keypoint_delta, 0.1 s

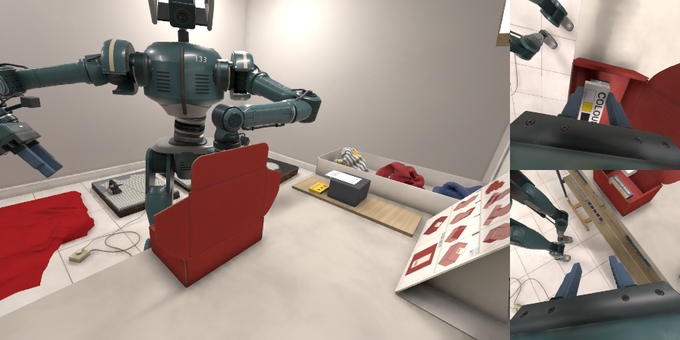R -478 244 540, 56 82 13, 42 -15 -89, 51. L -57 308 584, 1 100 1, 73 0 -68, 41. Base. Camera 1223, 3 37 93, 100 -7 0

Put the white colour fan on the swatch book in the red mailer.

R500500500500500500500500500 L486520472494500500501500494 B500500500
